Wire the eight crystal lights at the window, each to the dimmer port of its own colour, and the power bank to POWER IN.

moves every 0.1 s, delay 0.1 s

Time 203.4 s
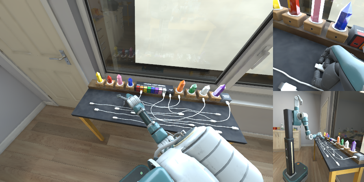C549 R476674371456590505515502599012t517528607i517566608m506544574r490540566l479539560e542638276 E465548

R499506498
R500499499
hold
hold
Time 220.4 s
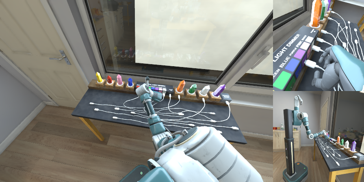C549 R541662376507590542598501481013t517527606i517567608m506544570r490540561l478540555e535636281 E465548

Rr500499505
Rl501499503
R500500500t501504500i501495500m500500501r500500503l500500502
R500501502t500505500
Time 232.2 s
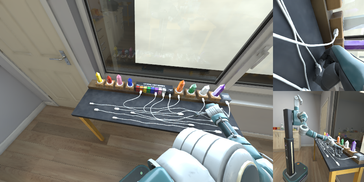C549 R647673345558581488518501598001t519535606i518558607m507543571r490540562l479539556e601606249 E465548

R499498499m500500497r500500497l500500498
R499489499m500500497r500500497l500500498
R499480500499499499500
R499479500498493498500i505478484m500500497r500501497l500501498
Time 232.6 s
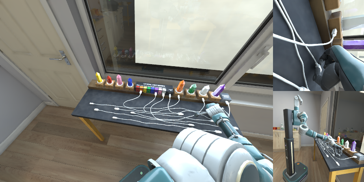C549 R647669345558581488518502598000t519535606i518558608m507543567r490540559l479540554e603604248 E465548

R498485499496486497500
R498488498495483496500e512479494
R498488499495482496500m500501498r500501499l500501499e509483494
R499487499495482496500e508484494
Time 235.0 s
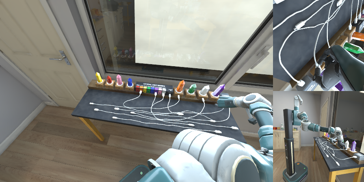C549 R657650354549567555414548518001t519535606i519558608m507545563r490542556l478542551e609593257 E465548

R503499512498494498500
R501499509
hold
hold
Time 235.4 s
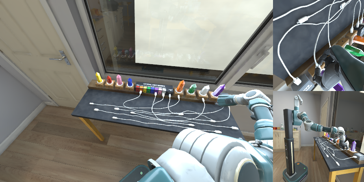C549 R657650357548567556414549515001t519535606i519558608m507545563r490542556l478542551e609592262 E465548

hold
hold
R498506502498499500500
R498512504497498500500
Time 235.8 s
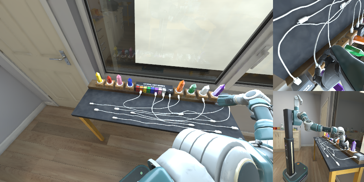C549 R657651357548568556414549515001t519535606i519558608m507545563r490542556l478542551e609592263 E465548

R498516506496498501500
R498516506496498501500
R498515505
R498512504497498500500
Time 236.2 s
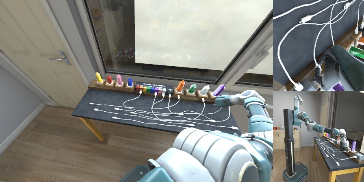C549 R657658359546571554413549510001t519535606i519558608m507545563r490542556l478542551e607593270 E465548

R498506502498499500500
R498500503
R499499502
R499499502
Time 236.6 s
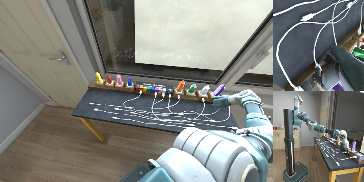C549 R657659361545572553413549508001t519535606i519558608m507545563r490542556l478542551e607593274 E465548

R499499502
R498499502
R498498503t501522485i505478482r499501500
hold
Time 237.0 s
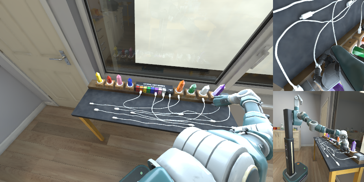C549 R657659362545572553413549508001t518535606i519558608m507545563r490543556l478542551e606592276 E465548

R498498501
hold
hold
hold
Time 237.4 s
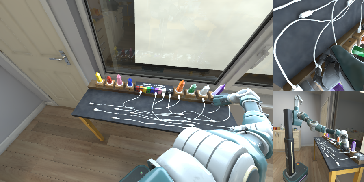C549 R657659362545572553413549508001t517535606i519558608m507545563r489543556l478542551e606592276 E465548

hold
R497499498
hold
hold
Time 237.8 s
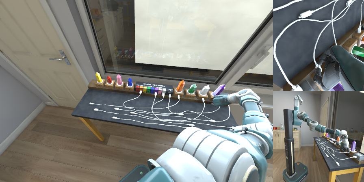C549 R657659362545572553413549508001t517535606i519558608m507545563r489543556l478542551e606592276 E465548

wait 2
R498499499
R498499497
R497499496
R497499495
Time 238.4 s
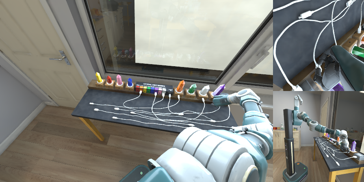C549 R657659361545572553413549508001t517535606i519558608m507545563r489543556l478542551e606593275 E465548

hold
R498498497
hold
hold
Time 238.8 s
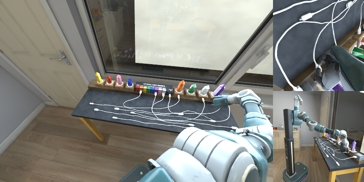C549 R657659360545572553413549508001t517535606i519558608m507545563r489543556l478542551e607593273 E465548

hold
hold
R499500497502504499500
R499501495505508499500
R498501494504507499500
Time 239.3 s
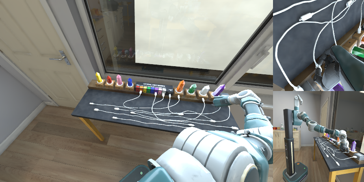C549 R657659360549570552414549514001t517535606i519558608m507545563r489543556l478542551e607594270 E465548

R498499497
Rt503522486
hold
hold
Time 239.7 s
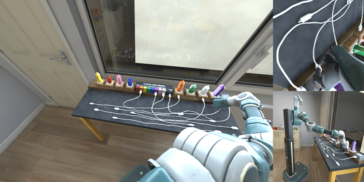C549 R657659359550569552415549517001t517535606i519558608m507545563r489543556l478542551e607595268 E465548

hold
R498499500
R499499501500501500500
R499499503
R499499503
R498500502
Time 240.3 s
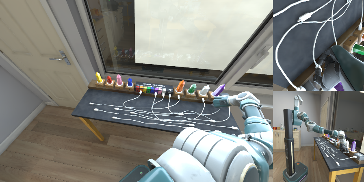C549 R657660360551569551415549518001t517535606i519558608m507545563r489543556l478542551e607595270 E465548

R498501502
R499500501
R500499501
R500498499
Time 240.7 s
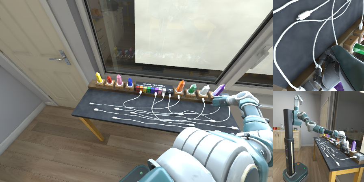C549 R658660361551569551415549518001t517535606i519558608m507545563r489543556l478542551e606595271 E465548

R499497499
R498497500
R497497500
R496499501
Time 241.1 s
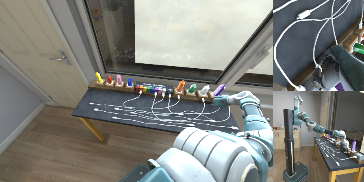C549 R658659361551569552415549518001t517535606i519558608m507545563r489543556l478542551e606595271 E465548

hold
R497501500
R498501500
R499500500
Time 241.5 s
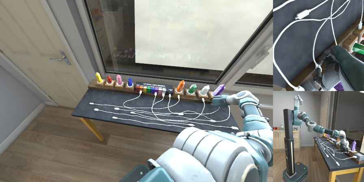C549 R657660361551569551415549518001t517535606i519558608m507545563r489543556l478542551e606595271 E465548

R500498500t504522487
R499498500
R498498501
hold
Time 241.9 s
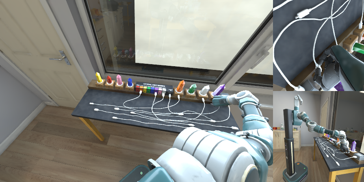C549 R658660362551569551415549518001t518535606i519558608m507545563r489543556l478542551e606595272 E465548

hold
hold
R499499500500499500500t504524484i506476480
R499498501t503526482i506475478
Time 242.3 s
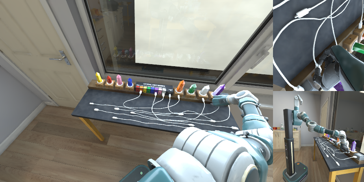C549 R657659362551569551415549518001t518535607i519558608m507545563r489543556l478542551e606595272 E465548

R499498502499498500500t503526481
R498497503498498500500
R498498503498498500500
R498498503499498500500
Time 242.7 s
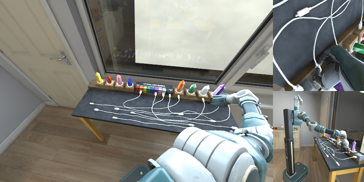C549 R658659363549570552414549514001t519535607i518558608m507545563r489543556l478542551e606593275 E465548

R498498504499497500500
R498498505499497500500
R498498506499498500500
R498497507499498500500
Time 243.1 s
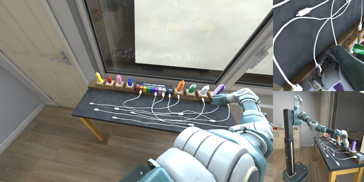C549 R658659364547571552414549511001t519536606i519558608m507545563r489543556l478542551e606592278 E465548

R498497507
R498498505500499500500
R498499503
hold
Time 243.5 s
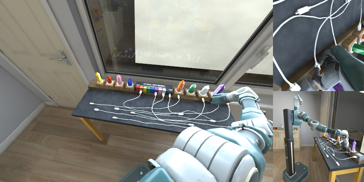C549 R658659365546572552413549509001t521535607i519557607m507545563r489543556l478542551e605592280 E465548

hold
R498499503
R498499505
R498498506500499500500
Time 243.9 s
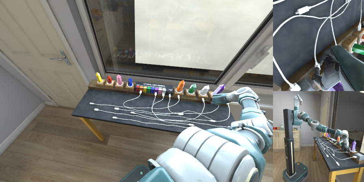C549 R658659365546572552413549509001t521535607i519557607m507545563r489543556l478542551e605592281 E465548

R498498508
R499498509500499500500
R498498510
R498498510500499499500t501527479i506475481
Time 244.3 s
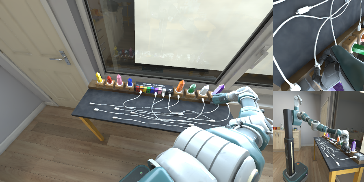C549 R658659367545573552413548508001t521535607i519558607m507545563r489543556l478542551e605591285 E465548

hold
hold
hold
hold
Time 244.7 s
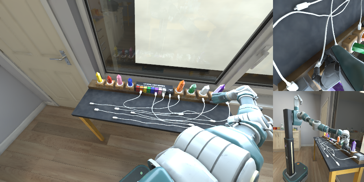C549 R658659368545573552413549507001t522536606i518558608m507545563r489543556l478542551e604590285 E465548

hold
hold
R497498499
R498498498
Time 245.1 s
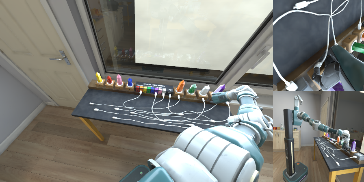C549 R658659368545572552413549507001t522536606i518558608m507545563r489543556l478542551e604590285 E465548

R497499496
R497499495
R497499494t500525480i506474479
R497498495
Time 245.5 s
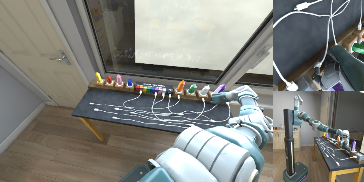C549 R658659367545572552413549507001t522536607i518558608m507545563r489543556l478542551e605591283 E465548

hold
hold
hold
R496498489501501501500
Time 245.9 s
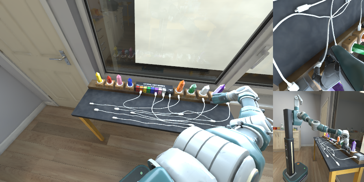C549 R657659366545572552413549507001t522536607i519558608m507545563r489543556l478542551e605591282 E465548

R494497480502503503500
R494498473503508506500
R495497475505512509500e503508471
R496498476506515512500e501508473
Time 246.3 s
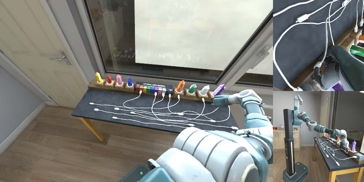C549 R656658358545574551411542517001t522536607i519558608m507545563r489543556l478542551e607594269 E465548

R496499476507516512500
R495501477507515512500
R495503478507515512500
R496506482506515512500
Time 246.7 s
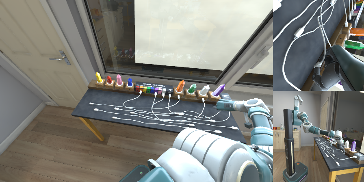C549 R655659348542577548412522542001t522536607i519558608m507545563r489543556l478542551e606599257 E465548

R497510486506516512500
R497511492506515512500t500525481i506474478
R498513497506515511500
R498513499505512509500
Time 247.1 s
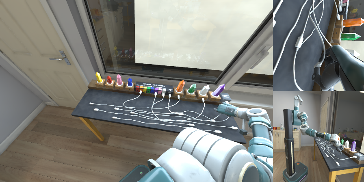C549 R654663345539580546419506559001t522536607i519558608m507545563r489543556l478542551e602605253 E465548

R498512500503508506500
R498507500
R498502500501501500500
hold
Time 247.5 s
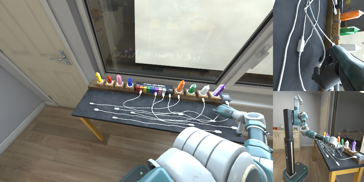C549 R654667345538581545424499565001t522536607i519558608m507545563r489543556l478542551e600608253 E465548

R498499500500500500500
hold
hold
R499501500
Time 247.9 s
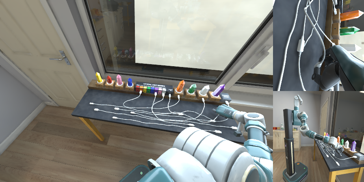C549 R654667345538581545424499565001t522536607i519558608m507545563r489543556l478542551e600608253 E465548

R499503500
R499504500
R499505501
R499505501
